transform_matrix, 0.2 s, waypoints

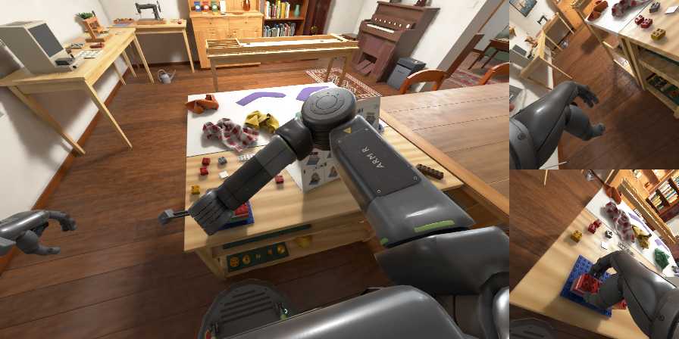R 379 38 70, 0 0 -100, 100 -5 0, 30, tips 14 20 125, 24 65 126, 6 66 124, -10 43 56, -22 42 51. L 361 431 131, 0 0 -100, -100 9 0, 42, tips 15 -18 124, 24 -75 125, 7 -75 126, -10 -41 66, -21 -39 60. Base. Head -13 46. Camera 95 -15 586, 64 -16 -75, -23 -97 1
right matrix: 0.053 0.999 -0.002 0.379 0.999 -0.053 0.000 0.038 0.000 -0.002 -1.000 0.070; gripper: 0.030; thumb: 0.014 0.020 0.125; index: 0.024 0.065 0.126; middle: 0.006 0.066 0.124; ring: -0.010 0.043 0.056; little: -0.022 0.042 0.051
left matrix: -0.094 -0.996 -0.001 0.361 -0.996 0.094 -0.004 0.431 0.004 0.001 -1.000 0.131; gripper: 0.042; thumb: 0.015 -0.018 0.124; index: 0.024 -0.075 0.125; middle: 0.007 -0.075 0.126; ring: -0.010 -0.041 0.066; little: -0.021 -0.039 0.060
base: 0.000 0.000 0.000
head: -0.234 0.803

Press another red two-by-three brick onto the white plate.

right matrix: 0.083 0.997 -0.002 0.384 0.997 -0.083 0.000 0.033 -0.001 -0.002 -1.000 0.095; gripper: 0.036; thumb: 0.014 0.016 0.125; index: 0.024 0.070 0.125; middle: 0.006 0.071 0.125; ring: -0.010 0.043 0.057; little: -0.021 0.042 0.051
left matrix: -0.094 -0.996 -0.001 0.361 -0.996 0.094 -0.003 0.431 0.003 0.000 -1.000 0.131; little: -0.021 -0.039 0.059
